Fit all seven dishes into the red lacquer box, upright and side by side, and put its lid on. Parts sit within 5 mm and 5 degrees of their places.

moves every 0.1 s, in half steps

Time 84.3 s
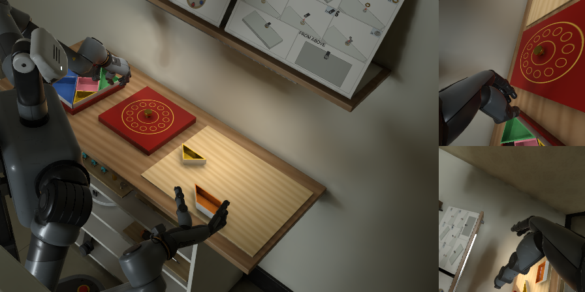C545 R515750455513486598595530491096t517487622i529606623m506607625r482607621e419811409 L446827652484594531405494468017t517470623i525436624m506437624r487459567e360729607

R500500500 L597498420489480490500
L596498418489480490500
L596496418489480490500
L593500416489482490500
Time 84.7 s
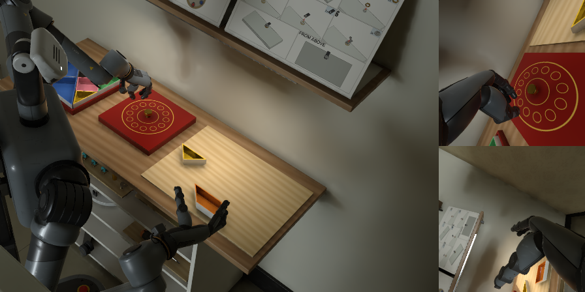C545 R515750455513487598595530491096t517487622i529606623m506607625r482607621e420812409 L467826634486597520411497455017t517470623i525436624m506437624r487459567e374731615

L589502413490482489500
L588504411492482488500e597512522
L586504410493482490500
L586504410493480490500
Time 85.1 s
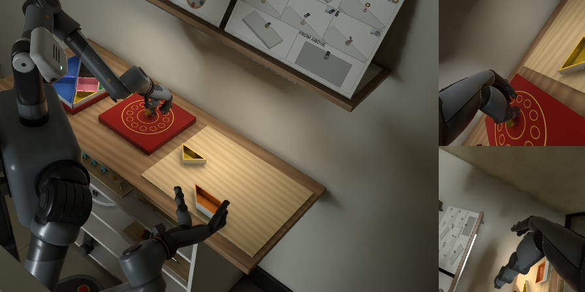C545 R515750455513487598595530491096t517487622i529606623m506607625r482607621e419811409 L486827615492599512418500443017t517470623i525436624m506437624r487459567e395734620

L586508410492480488500
L588510411491482486500e610524489
L583514418492484488500
L575516429495486489500
